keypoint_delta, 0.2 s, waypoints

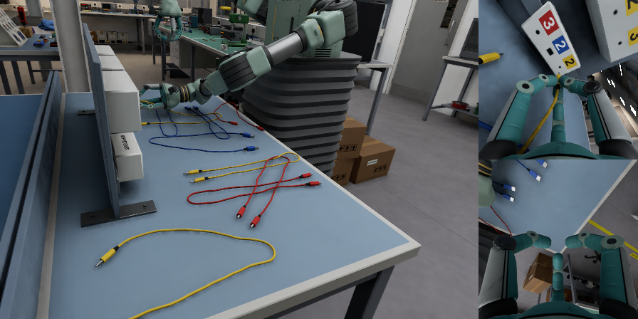R -268 153 1310, 0 100 0, -43 0 90, 26, tips 0 -21 132, 18 10 132, -19 10 133. L -333 325 1026, -91 10 -41, -9 -99 -3, 4, tips 0 10 146, 9 -5 146, -9 -5 146. Base. Camera 384, 4 46 89, 100 -8 0

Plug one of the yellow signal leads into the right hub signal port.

R500500500498500504502500496t500499500i501500500m500500500 L489501493501501498500492497t500489494i490507494m510508493
